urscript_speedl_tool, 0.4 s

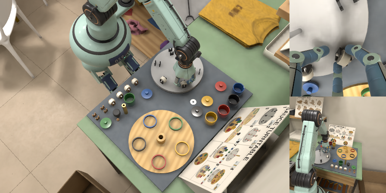R 99 1111 631, -1 100 3, 27 3 -96, 33, tips 0 -26 147, 21 12 152, -21 12 151. Base. Camera 1171, -6 89 45, 100 7 0

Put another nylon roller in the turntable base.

speedl(in_tool([0.000, -0.001, -0.041, 0.00, 0.00, 0.00]), a=5)
rq_move(174)
set_thumb([0.000, -0.005, 0.000])
set_index([0.011, 0.006, -0.010])
set_middle([-0.011, 0.006, -0.008])
set_base([0.000, 0.000, 0.000])
